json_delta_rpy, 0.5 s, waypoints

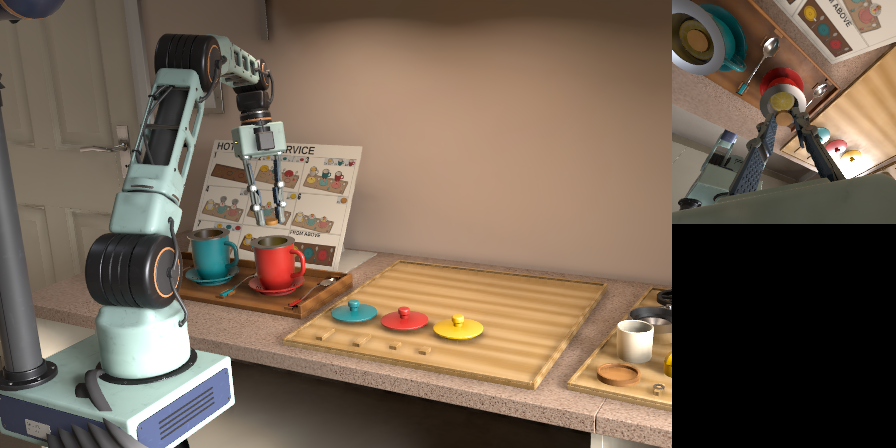R 548 127 975, -13 -17 -98, 80 -60 -1, 29. Base. Camera -829 -866 1411, 82 50 -27, 50 -86 -6

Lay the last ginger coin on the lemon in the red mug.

{"arm": {"position": {"x": -0.6, "y": -1.0, "z": -31.0}, "grip": 0.19}, "base": {"forward": 0.0, "left": 0.1, "turn_left": 0.0}}
